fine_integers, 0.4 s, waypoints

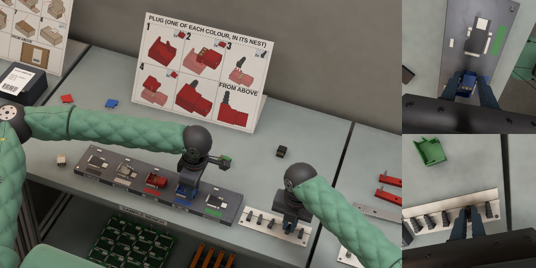R 692 -312 24, 0 0 -100, -1 -100 0, 11. L 691 -20 42, 0 1 -100, -100 0 0, 36. Base. Camera -426 -402 1532, 65 21 -73, 36 -93 5
69197,-31168,2376,-31378,92,-23,1065,69146,-2022,4188,-22127,22233,39,3590,0,0,0

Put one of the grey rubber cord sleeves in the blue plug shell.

69200,-31254,2898,-31394,82,-47,0,68842,797,9541,-21064,23238,63,3590,-1,-2,0
